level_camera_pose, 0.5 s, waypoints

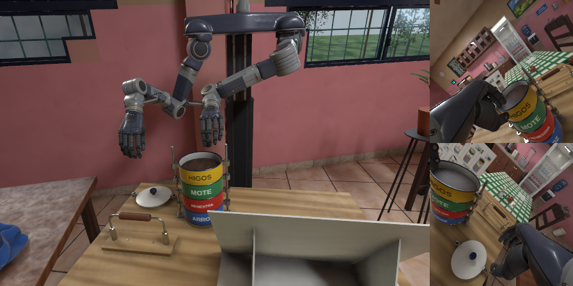R -282 328 754, 1 100 0, 4 0 -100, 49, tips 15 15 124, 21 79 126, 4 80 125, -12 80 122, -27 84 109. L -39 294 721, 0 87 -49, 2 49 87, 17, tips 15 -32 124, 21 -64 126, 5 -63 125, -12 -67 121, -28 -62 109. Base. Camera 529, -2 38 93, 100 4 0
R429582438501600500504500400049t500500500i500500500m500500500r500500500l500500500 L490573430500587451502549587017t500500500i500500500m500500500r500500500l500500500 B500500500

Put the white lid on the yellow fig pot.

R434600437500600500504500400039t501512498i500492499m500496499r500495500l500494500 L518572442500587451502549587020t500503501i500499500m500499500r500502500l500495500
